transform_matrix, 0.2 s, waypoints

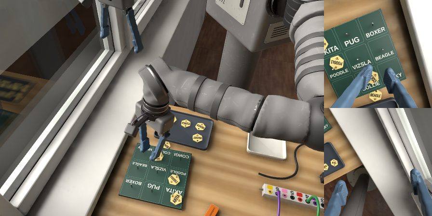R 491 0 1087, 0 0 -100, 54 -84 0, 124. L 515 294 903, 14 6 -99, 39 -92 0, 23. Camera 642 687 1532, -26 -62 -74, -92 39 0
right matrix: 0.844 0.537 0.000 0.491 0.537 -0.844 0.000 0.000 0.000 0.000 -1.000 1.087; gripper: 0.124
left matrix: 0.909 0.391 0.144 0.515 0.386 -0.920 0.064 0.294 0.158 -0.002 -0.988 0.903; gripper: 0.023

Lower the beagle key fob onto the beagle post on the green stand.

left matrix: 0.875 0.424 0.234 0.501 0.408 -0.906 0.115 0.286 0.260 -0.005 -0.966 0.903; gripper: 0.013
